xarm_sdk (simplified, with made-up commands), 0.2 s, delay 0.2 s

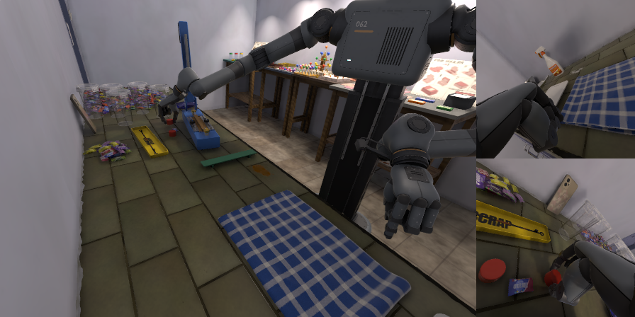R 554 -655 31, -8 -8 -99, 62 -78 2, 9, tips 11 28 122, 25 63 124, 6 44 65, -13 41 58. L 599 253 72, 30 15 -94, -85 -40 -34, 0, tips 24 -44 81, 24 -47 124, 6 -44 75, -13 -41 67. Base. Camera 1031 228 395, -64 -59 -50, -69 72 4
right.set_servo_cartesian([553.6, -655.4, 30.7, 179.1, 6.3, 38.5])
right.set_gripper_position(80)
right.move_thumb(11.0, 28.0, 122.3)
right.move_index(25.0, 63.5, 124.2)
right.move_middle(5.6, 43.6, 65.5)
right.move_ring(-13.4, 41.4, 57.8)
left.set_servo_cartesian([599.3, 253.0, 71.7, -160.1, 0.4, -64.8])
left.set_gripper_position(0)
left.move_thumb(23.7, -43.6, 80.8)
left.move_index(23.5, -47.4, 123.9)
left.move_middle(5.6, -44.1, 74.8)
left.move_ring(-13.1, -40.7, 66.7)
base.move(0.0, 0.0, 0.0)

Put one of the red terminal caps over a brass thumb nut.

right.set_servo_cartesian([536.2, -648.1, 60.6, 179.1, 6.3, 40.9])
right.set_gripper_position(0)
right.move_thumb(24.6, 64.0, 106.3)
right.move_index(22.1, 28.8, 105.4)
right.move_middle(5.6, 44.6, 63.7)
right.move_ring(-13.4, 42.7, 56.6)
left.set_servo_cartesian([599.5, 252.9, 71.4, -160.1, 0.4, -64.8])
left.move_thumb(23.7, -44.0, 80.9)
left.move_index(23.3, -46.8, 123.9)
left.move_middle(5.6, -43.9, 75.4)
left.move_ring(-13.5, -40.7, 66.6)
